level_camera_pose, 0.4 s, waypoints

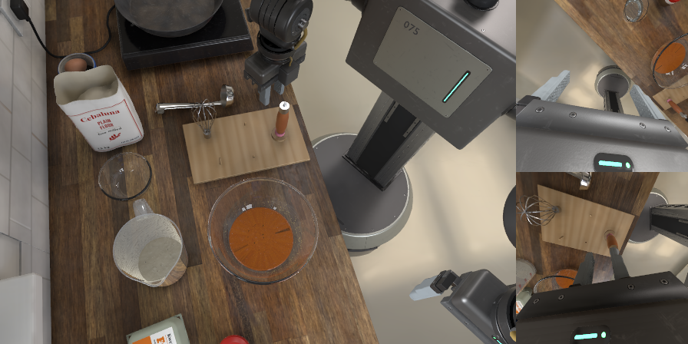R 52 621 454, 0 100 0, 74 0 67, 30. L 276 508 14, 0 100 0, -70 0 72, 110. Base. Camera 800, 4 91 41, 100 -4 0
R513655363500600500574500567030 L569627253500600500430500572110 B500500500

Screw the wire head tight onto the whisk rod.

R488653362500600500531500595078
